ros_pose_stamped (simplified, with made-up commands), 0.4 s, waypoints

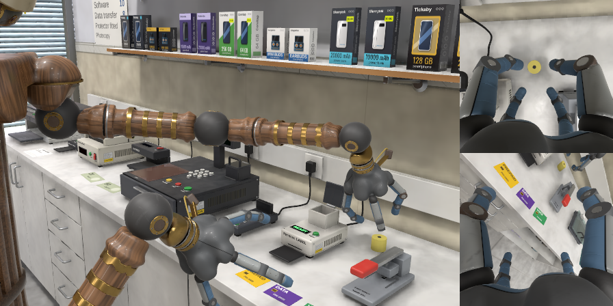R 652 -164 1044, 56 55 -62, 75 -65 10, 195, tips 0 -110 179, 109 0 179, 0 109 179, -109 0 179. L 1020 241 1006, 35 32 -88, 94 -10 33, 78, tips 0 49 179, 49 0 179, 0 -48 179, -48 0 179. Camera 688 -1036 1531, -8 96 -26, 100 8 0
right_pose: {position: {x: 0.6518, y: -0.1638, z: 1.0444}, orientation: {x: -0.808, y: -0.395, z: -0.415, w: 0.138}}
right_gripper: {position: 0.1954}
right_thumb: {thumb_x: 0.0000, thumb_y: -0.1096, thumb_z: 0.1789}
right_index: {index_x: 0.1094, index_y: 0.0000, index_z: 0.1790}
right_middle: {middle_x: 0.0000, middle_y: 0.1094, middle_z: 0.1790}
right_ring: {ring_x: -0.1094, ring_y: 0.0000, ring_z: 0.1790}
left_pose: {position: {x: 1.0201, y: 0.2409, z: 1.0062}, orientation: {x: 0.702, y: 0.670, z: 0.242, w: 0.005}}
left_gripper: {position: 0.0779}
left_thumb: {thumb_x: 0.0000, thumb_y: 0.0491, thumb_z: 0.1791}
left_index: {index_x: 0.0488, index_y: 0.0000, index_z: 0.1787}
left_middle: {middle_x: 0.0000, middle_y: -0.0483, middle_z: 0.1787}
left_ring: {ring_x: -0.0484, ring_y: 0.0000, ring_z: 0.1787}

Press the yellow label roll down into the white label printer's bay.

right_pose: {position: {x: 0.6520, y: -0.1642, z: 1.0128}, orientation: {x: -0.808, y: -0.395, z: -0.415, w: 0.137}}
left_pose: {position: {x: 1.0198, y: 0.2412, z: 0.9750}, orientation: {x: 0.702, y: 0.670, z: 0.243, w: 0.005}}
left_gripper: {position: 0.0777}
left_index: {index_x: 0.0492, index_y: 0.0000, index_z: 0.1788}
left_middle: {middle_x: 0.0000, middle_y: -0.0483, middle_z: 0.1788}
left_ring: {ring_x: -0.0483, ring_y: 0.0000, ring_z: 0.1788}
